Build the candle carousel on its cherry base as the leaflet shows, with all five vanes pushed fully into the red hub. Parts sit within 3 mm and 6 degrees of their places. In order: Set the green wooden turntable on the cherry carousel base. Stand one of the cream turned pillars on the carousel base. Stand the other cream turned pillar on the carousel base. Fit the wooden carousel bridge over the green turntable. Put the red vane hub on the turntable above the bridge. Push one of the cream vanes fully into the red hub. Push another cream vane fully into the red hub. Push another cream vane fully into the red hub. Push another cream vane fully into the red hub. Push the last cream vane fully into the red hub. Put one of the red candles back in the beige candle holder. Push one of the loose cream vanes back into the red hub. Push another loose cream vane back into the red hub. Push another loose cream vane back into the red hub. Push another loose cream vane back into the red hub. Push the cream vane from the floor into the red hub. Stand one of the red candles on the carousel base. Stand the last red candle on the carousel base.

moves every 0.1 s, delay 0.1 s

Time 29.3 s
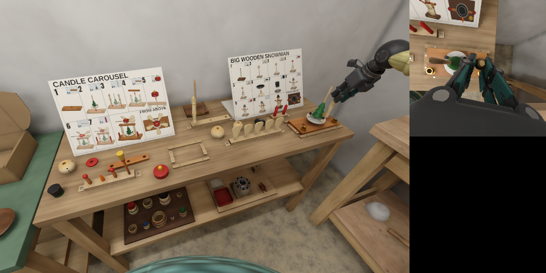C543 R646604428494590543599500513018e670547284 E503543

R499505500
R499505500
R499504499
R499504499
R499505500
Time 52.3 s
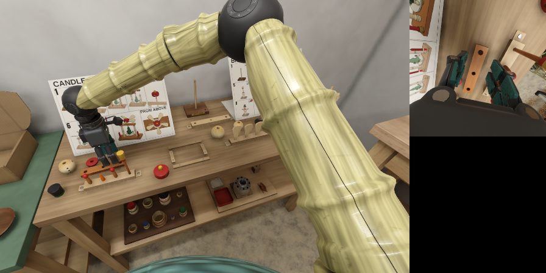C543 R409628360500600499537499407051e518521343 E503543

R493499497
R498499499500500500500
hold
hold
R501507500
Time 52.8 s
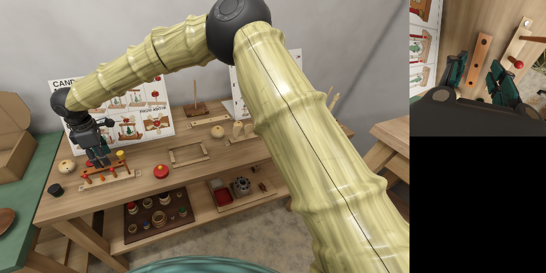C543 R405628358500600500537500407051e514521342 E503543

R501513500
R500518500
R500520500
R500516500
R500511500
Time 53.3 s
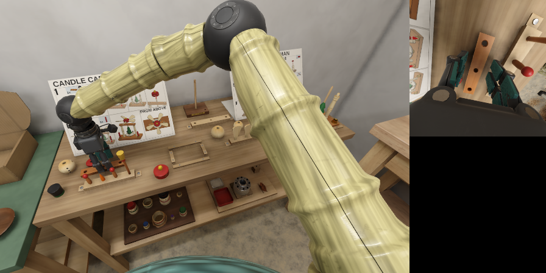C543 R405635358500600500537500407051e513525343 E503543

hold
R500501499
R500500499500500500460
R500500500500500500460
R500500500500500500460
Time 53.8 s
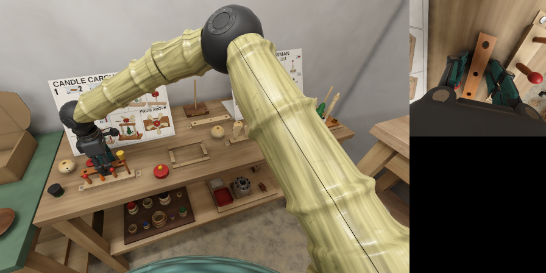C543 R405638358500600500537500407051e512527344 E503543

R500499500500500500461
hold
hold
hold
R500496500
R500490500
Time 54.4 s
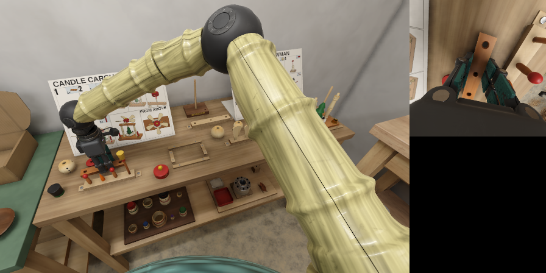C543 R405638358500600500537500407029e512527344 E503543

R500481499
R500476499
R500479500
R500485501
R500493500
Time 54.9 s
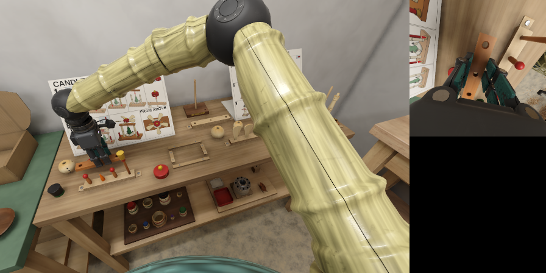C543 R405628358500600500537500407029e514522342 E503543

R500498500
hold
hold
R504494501
R510486503
R518473506
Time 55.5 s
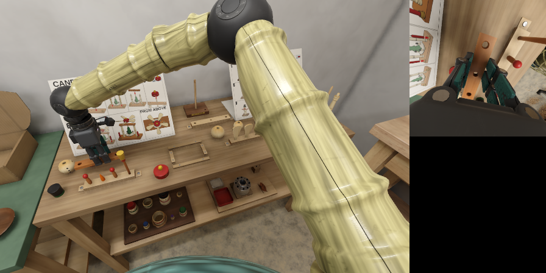C543 R406626358500600500537500407029e516520342 E503543

R524464509
R528459510
R530459511
R532462511
R535466511500501500500
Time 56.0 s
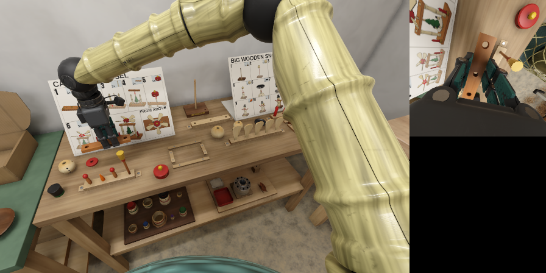C543 R419608363499600500537500407029e531510341 E503543

R538472512
R541479513e541492499
R545485514
R548490514
R550493514
